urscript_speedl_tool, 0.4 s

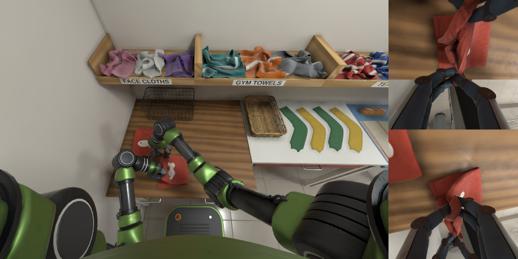R -167 775 325, 15 97 -18, 99 -16 -2, 0, tips 0 -7 146, 12 10 148, -12 9 147. L -177 775 214, 15 99 0, 99 -15 -1, 0, tips 0 7 146, 12 -4 147, -12 -6 147. Base. Head 0 57. Camera 1680, 0 84 54, 100 0 0

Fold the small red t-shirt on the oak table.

speedl(in_tool([-0.001, 0.001, -0.001, 0.00, 0.00, 0.00]), a=5) # right
rq_move(255) # right
set_thumb([0.000, 0.000, 0.000]) # right
set_index([0.000, 0.000, 0.000]) # right
set_middle([0.000, 0.000, 0.000]) # right
speedl(in_tool([0.000, 0.002, -0.003, 0.00, 0.00, 0.00]), a=5) # left
rq_move(255) # left
set_thumb([0.000, 0.000, 0.000]) # left
set_index([0.000, 0.000, 0.000]) # left
set_middle([0.000, 0.000, 0.000]) # left
set_base([0.000, 0.000, 0.000])
set_head([0.00, 0.00])
